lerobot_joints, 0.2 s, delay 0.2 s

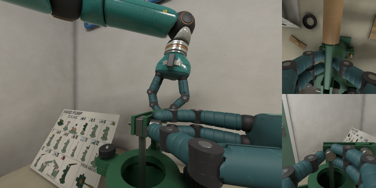R joints 44 50 -49 130 -68 16 -139, 313 66 316, 2 100 2, 100 -2 0, 8, tips 0 -14 145, 12 11 147, -12 12 147. L joints 119 43 -96 83 -59 94 -30, 452 94 316, -18 16 -97, 0 -99 -16, 7, tips 0 13 145, 12 -12 146, -12 -12 147. Torso joints 480. Base. Head 25 0. Camera 190 38 358, 91 42 0, 42 -91 0
{"right_j1.pos": 44.4, "right_j2.pos": 50.3, "right_j3.pos": -49.4, "right_j4.pos": 130.0, "right_j5.pos": -68.3, "right_j6.pos": 16.2, "right_j7.pos": -139.5, "right_grip.pos": 6, "right_thumb_x.pos": 0.0, "right_thumb_y.pos": -13.6, "right_thumb_z.pos": 144.9, "right_index_x.pos": 11.5, "right_index_y.pos": 11.2, "right_index_z.pos": 146.9, "right_middle_x.pos": -11.5, "right_middle_y.pos": 11.8, "right_middle_z.pos": 146.7, "left_j1.pos": 119.1, "left_j2.pos": 42.6, "left_j3.pos": -96.0, "left_j4.pos": 82.8, "left_j5.pos": -59.2, "left_j6.pos": 93.7, "left_j7.pos": -29.8, "left_grip.pos": 6, "left_thumb_x.pos": 0.0, "left_thumb_y.pos": 12.7, "left_thumb_z.pos": 145.4, "left_index_x.pos": 11.5, "left_index_y.pos": -11.6, "left_index_z.pos": 146.4, "left_middle_x.pos": -11.5, "left_middle_y.pos": -12.1, "left_middle_z.pos": 146.9, "t1.pos": 480.0, "forward.pos": 0.0, "left.pos": 0.0, "turn_left.pos": 0.0, "pan.pos": 24.9, "tilt.pos": 0.0}

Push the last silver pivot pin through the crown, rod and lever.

{"right_j1.pos": 43.7, "right_j2.pos": 50.5, "right_j3.pos": -48.6, "right_j4.pos": 130.2, "right_j5.pos": -67.8, "right_j6.pos": 16.9, "right_j7.pos": -140.0, "right_grip.pos": 18, "right_thumb_x.pos": 0.0, "right_thumb_y.pos": -20.8, "right_thumb_z.pos": 144.9, "right_index_x.pos": 11.5, "right_index_y.pos": 20.5, "right_index_z.pos": 146.5, "right_middle_x.pos": -11.5, "right_middle_y.pos": 20.3, "right_middle_z.pos": 146.6, "left_j1.pos": 119.1, "left_j2.pos": 42.6, "left_j3.pos": -96.1, "left_j4.pos": 82.9, "left_j5.pos": -59.3, "left_j6.pos": 93.6, "left_j7.pos": -29.6, "left_grip.pos": 19, "left_thumb_x.pos": 0.0, "left_thumb_y.pos": 21.9, "left_thumb_z.pos": 145.3, "left_index_x.pos": 11.5, "left_index_y.pos": -21.4, "left_index_z.pos": 146.3, "left_middle_x.pos": -11.5, "left_middle_y.pos": -21.4, "left_middle_z.pos": 146.8, "t1.pos": 479.8, "forward.pos": 0.0, "left.pos": 0.0, "turn_left.pos": 0.0, "pan.pos": 24.8, "tilt.pos": 0.1}
